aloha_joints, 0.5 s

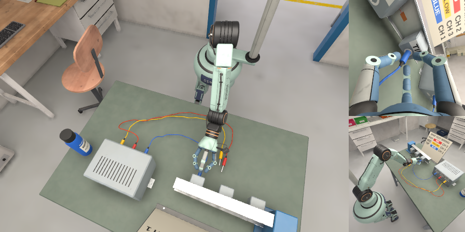R joints -15 39 101 25 -33 43, 707 135 85, 91 1 -42, 23 -86 46, 31, tips 0 -24 146, 20 12 146, -20 11 146. Torso joints 292. Base. Camera 955 168 1005, -43 -24 -87, -38 92 -7
[-0.259, 0.674, 1.763, 0.431, -0.583, 0.752, 0.22, 0.000, -0.024, 0.146, 0.020, 0.012, 0.146, -0.020, 0.011, 0.146, 0.292, 0.000, 0.000, 0.000]

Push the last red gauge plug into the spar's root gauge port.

[-0.397, 0.491, 1.940, 0.735, -0.547, 0.552, 0.24, 0.000, -0.025, 0.146, 0.021, 0.012, 0.146, -0.021, 0.012, 0.146, 0.292, 0.000, 0.000, 0.000]
